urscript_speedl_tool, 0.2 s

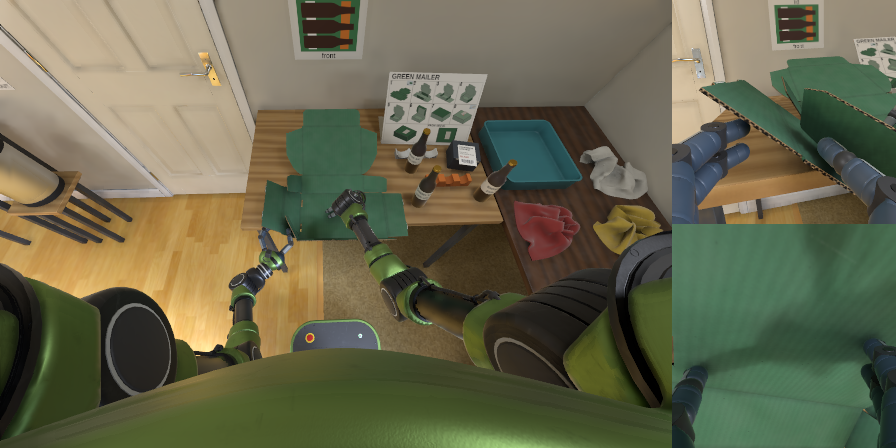R 50 894 536, -26 90 35, -85 -4 -53, 126, tips 0 -75 145, 12 74 147, -12 74 147. L -204 855 402, 12 -6 99, 98 17 -10, 57, tips 0 38 146, 12 -37 147, -12 -37 147. Base. Camera 913, 2 89 45, 100 -2 0

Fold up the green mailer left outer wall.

speedl(in_tool([0.000, 0.000, 0.000, 0.00, 0.00, 0.00]), a=5) # right
rq_move(0) # right
set_thumb([0.000, 0.000, 0.000]) # right
set_index([0.000, 0.000, 0.000]) # right
set_middle([0.000, 0.000, 0.000]) # right
speedl(in_tool([0.021, 0.004, 0.002, -0.03, -0.25, 1.03]), a=5) # left
rq_move(157) # left
set_thumb([0.000, -0.022, -0.005]) # left
set_index([0.000, 0.021, -0.002]) # left
set_middle([0.000, 0.021, -0.002]) # left
set_base([0.000, 0.000, 0.00])
